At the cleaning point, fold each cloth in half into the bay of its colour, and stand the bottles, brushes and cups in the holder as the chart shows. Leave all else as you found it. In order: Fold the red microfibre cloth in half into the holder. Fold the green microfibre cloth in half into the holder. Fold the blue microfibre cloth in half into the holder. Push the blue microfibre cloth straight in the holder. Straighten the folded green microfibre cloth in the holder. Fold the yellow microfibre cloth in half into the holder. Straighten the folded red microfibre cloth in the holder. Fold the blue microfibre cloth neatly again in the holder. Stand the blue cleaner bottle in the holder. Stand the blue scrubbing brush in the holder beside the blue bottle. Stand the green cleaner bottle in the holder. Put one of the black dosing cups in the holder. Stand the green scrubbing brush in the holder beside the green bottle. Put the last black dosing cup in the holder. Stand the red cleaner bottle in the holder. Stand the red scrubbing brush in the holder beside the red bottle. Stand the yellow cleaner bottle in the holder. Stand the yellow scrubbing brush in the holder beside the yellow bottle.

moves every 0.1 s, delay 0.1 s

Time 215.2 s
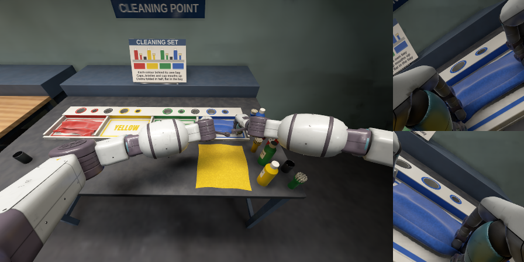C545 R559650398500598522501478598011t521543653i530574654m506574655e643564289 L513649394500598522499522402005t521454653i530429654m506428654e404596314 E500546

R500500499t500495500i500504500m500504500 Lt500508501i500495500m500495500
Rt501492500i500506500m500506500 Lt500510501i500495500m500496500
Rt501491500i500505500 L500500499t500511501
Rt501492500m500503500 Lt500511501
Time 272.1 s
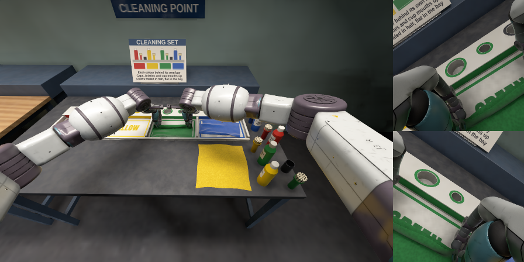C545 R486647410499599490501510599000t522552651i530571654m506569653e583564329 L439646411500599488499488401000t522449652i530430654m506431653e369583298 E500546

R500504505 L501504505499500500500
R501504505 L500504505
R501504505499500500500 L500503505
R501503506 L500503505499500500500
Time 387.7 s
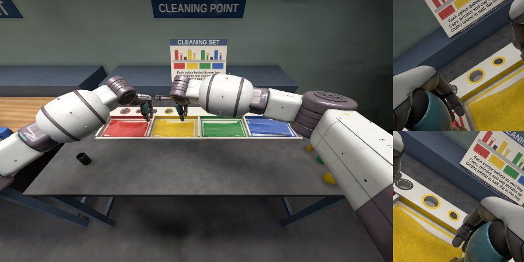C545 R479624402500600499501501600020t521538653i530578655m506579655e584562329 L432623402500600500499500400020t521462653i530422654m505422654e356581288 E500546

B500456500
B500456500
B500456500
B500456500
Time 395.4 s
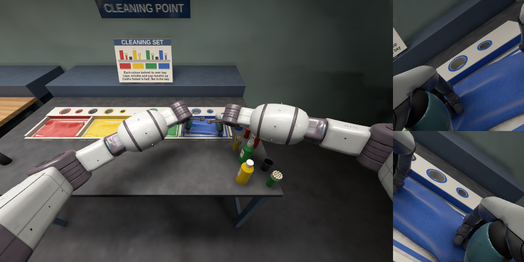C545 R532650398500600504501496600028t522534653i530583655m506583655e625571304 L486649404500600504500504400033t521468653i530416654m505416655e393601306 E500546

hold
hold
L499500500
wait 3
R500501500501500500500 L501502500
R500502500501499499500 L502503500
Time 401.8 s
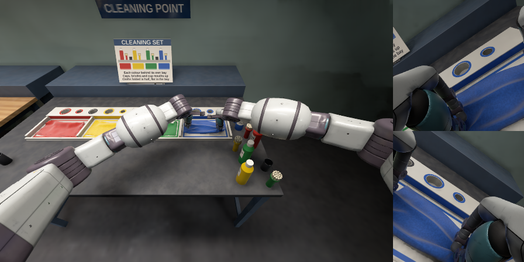C545 R532645400500600502500498600000t520556650i530567653m506564652e625568305 L486643405500600502500502400000t521449653i530433654m506434654e394598307 E500546

L500500499t500503500i500498500m500498500
Lt500505500i500495500m500495500
L500500498t501502501i500498500
Lt501505501i500495500m500494501
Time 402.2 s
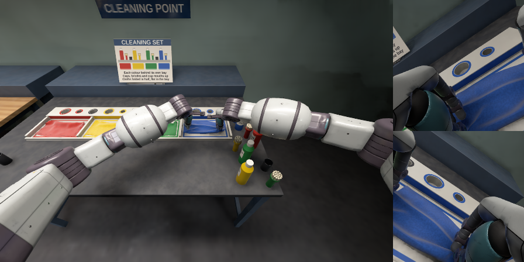C545 R532645400500600502500498600000t520556650i530567653m506564652e625568305 L486643404500600502500502400006t521455653i530429655m506429654e393598307 E500546

L500501498t500502500i500498500m500498500
Lt500505500i500495500m500495500
L500500498t500501500i500499500m500499500
Lt500504500i500496500m500496500
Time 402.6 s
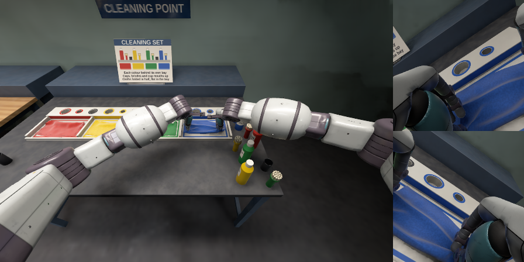C545 R532645400500600502500498600000t520556650i530567653m506564652e625568305 L486643404500600502500502400014t521459653i530425655m506425654e393599307 E500546

Lt500506500i500494500m500494500
L500500499t500509500i500491500m500491500
Lt500508500
hold
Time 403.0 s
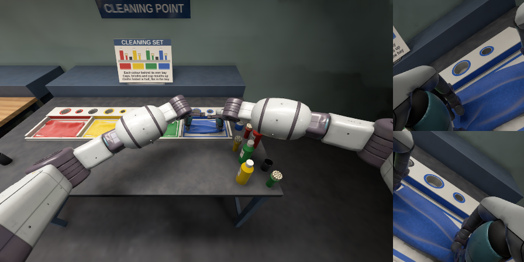C545 R532645400500600502500498600000t520556650i530567653m506564652e625568305 L486643403500600502500502400027t521466653i530418655m506418654e393599307 E500546

hold
L500500500500501500500
L502502500500503500500
L503504499500506500500t500499500
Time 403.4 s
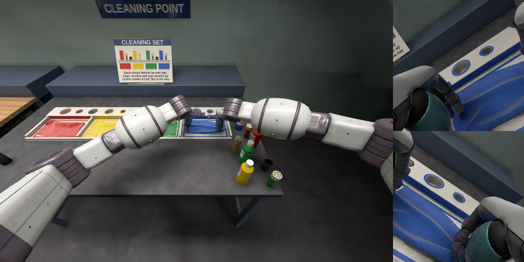C545 R532645400500600502500498600000t520556650i530567653m506564652e625568305 L486643403500600502500502400036t521470653i530414655m506414654e393599307 E500546

L505507498501509500500
L505509498501511500500
L505511498501509499500
L504511499
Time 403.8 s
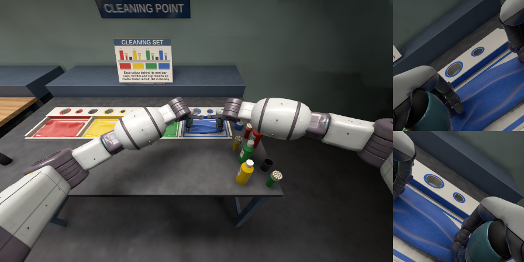C545 R532645400500600502500498600000t520556650i530567653m506564652e625568305 L488645402500600503488503401035t521470653i530414655m506414654e392599306 E500546

L502510499
L501507500500500500500
L500505500
hold
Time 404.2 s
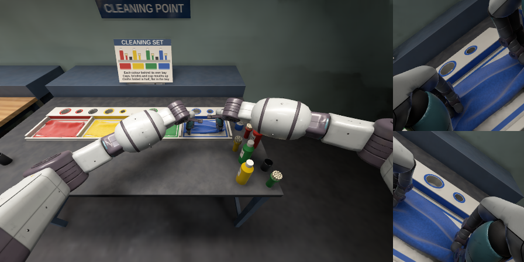C545 R532645400500600502500498600000t520556650i530567653m506564652e625568305 L488649402501600504485504401035t521469653i530414655m506414654e392601305 E500546

hold
hold
L500501500
L500502500t500499500i500502500m500502500
L500502499t500497500m500501500
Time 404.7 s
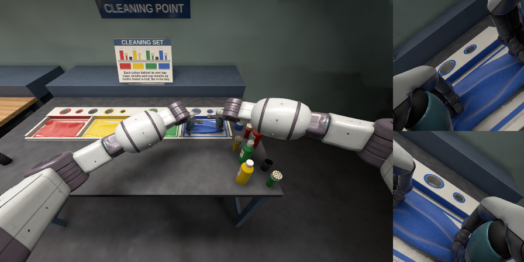C545 R532645400500600502500498600000t520556650i530567653m506564652e625568305 L489650402501600503485504401035t521469653i530414655m506414654e392601305 E500546

Lt501493499i500504499m500502500
L500500499t500498500i500502500m500502500
L500500499t500497500i500503500
L500500498t500492498i500506499m500503499
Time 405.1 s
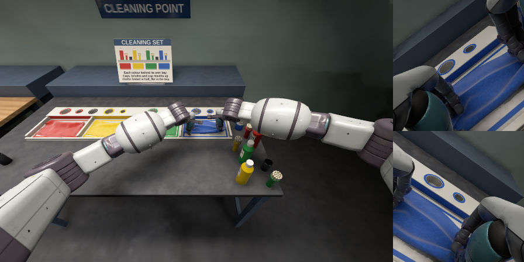C545 R532645400500600502500498600000t520556650i530567653m506564652e625568305 L489650402501600503485504401028t522465653i530418654m506416654e392601304 E500546

L499500498t500499500i500501500m500502500
Lm499500500
L499500499t500499500i500501500m500501500
L500500498t500502500i500500501m500501500
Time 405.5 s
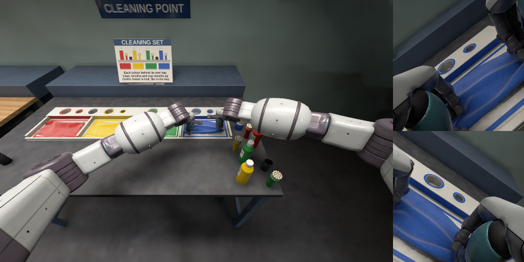C545 R532645400500600502500498600000t520556650i530567653m506564652e625568305 L488650401501600503485504401023t522462653i530420654m506418654e391601304 E500546

L500500498501500500500t500498500i500504500m500504500
L500500498t500498501i500504501m500504501e497498500
Lt500498501i500506500m500504501
L500500499t500497500m500505500
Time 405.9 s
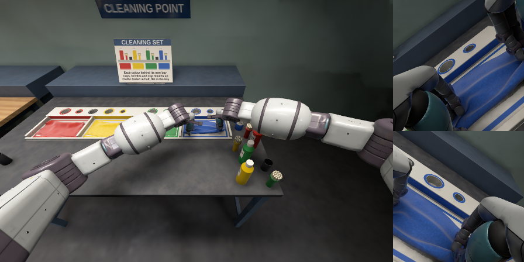C545 R532645400500600502500498600000t520556650i530567653m506564652e625568305 L488650401501600504485504401019t522462653i530423655m506421654e391601304 E500546

L500500498501500500500t500499499i500503499m500502499
Lt500492498i500506498m500503499
Lt501486496i500510497m500504498
Lt502481495i499512496m500506498
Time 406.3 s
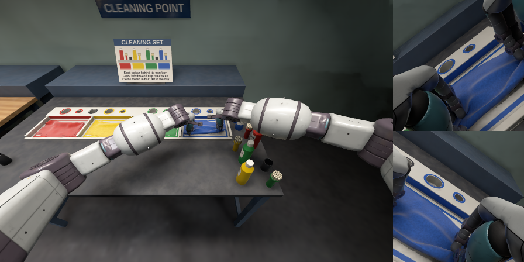C545 R532645400500600502500498600000t520556650i530567653m506564652e625568305 L488650400501600505485505401013t522459653i530427654m506425654e390601303 E500546

Lt499505502i500496502m500500501
Lt499507502i500496501m500498501
Lt500502501i500501500m500500501
Lt501493498i500506498m500503499
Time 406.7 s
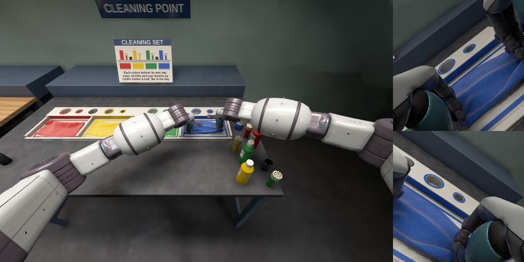C545 R532645400500600502500498600000t520556650i530567653m506564652e625568305 L488650400501600505485505401004t521454652i530430654m506427654e390601303 E500546

Lt500503501i500496501m500500501
Lm500498501
hold
hold
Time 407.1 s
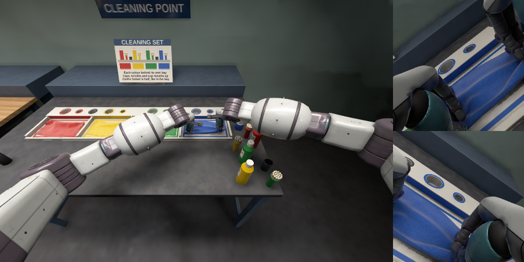C545 R532645400500600502500498600000t520556650i530567653m506564652e625568305 L488650400501600505485505401006t522454652i530429654m506428654e390601303 E500546

hold
L499498501t500502500i500498500m500498500
L499496501501499499500
L500494502502499499500t500504500i500496500m500497500
L500495501502500500500t500502500i500498500m500499500
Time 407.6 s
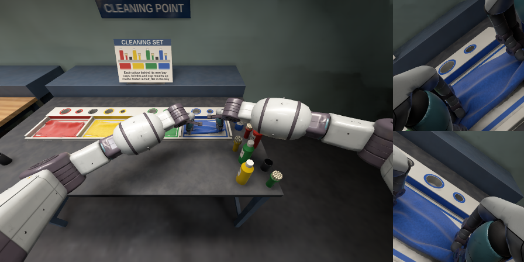C545 R532645400500600502500498600000t520556650i530567653m506564652e625568305 L488649400501600506485506401012t521458653i530426654m506425655e390601303 E500546

L501495501502500500500t500504500i500496500m500496500
L500497501501500500500t500501500i500499500m500498500
L501499502t500504500i500496500m500495500
L500499502499500500500t500502500i500499500m500499500
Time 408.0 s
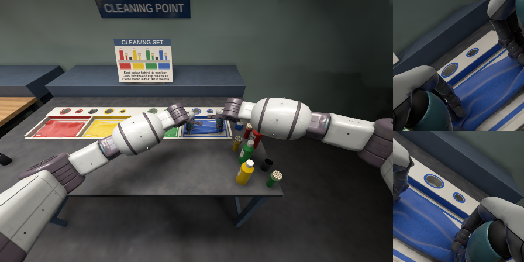C545 R532645400500600502500498600000t520556650i530567653m506564652e625568305 L488647401501600508485508401019t521462653i530422654m506422655e389601303 E500546

L501500502t500505500i500495500m500496500
L500500502499500500500t500501500i500499500m500499500
Lt500504500i500496500m500496500
L500500502499500500500t501501500i500499500m500499500
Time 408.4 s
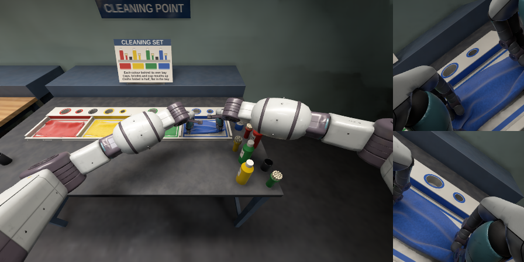C545 R532645400500600502500498600000t520556650i530567653m506564652e625568305 L488647402501600507485507401026t521465653i530419654m506419655e390601304 E500546

Lt501505500i500495500m500495500
L501501502499500500500t500505500i500495500m500495500
L501503501498500501500t500504500i500496500
L501505501497500501500
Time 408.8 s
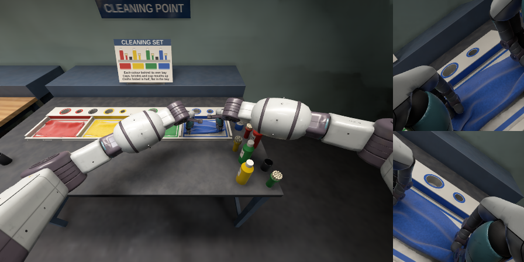C545 R532645400500600502500498600000t520556650i530567653m506564652e625568305 L488647402501600506485506401034t521469653i530415654m505415655e391600304 E500546

L500506501497500501500
L500506501498500500500
L500504500
L500502500499500500500
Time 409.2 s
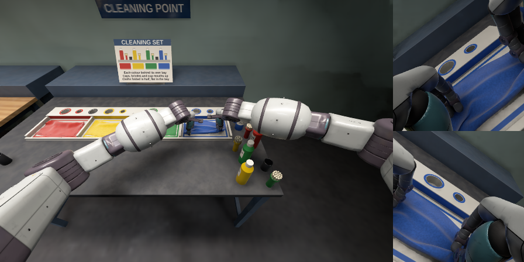C545 R532645400500600502500498600000t520556650i530567653m506564652e625568305 L489650402500600502485502401038t521471653i530413654m505412655e392600305 E500546

hold
hold
hold
L500501500
L500502500
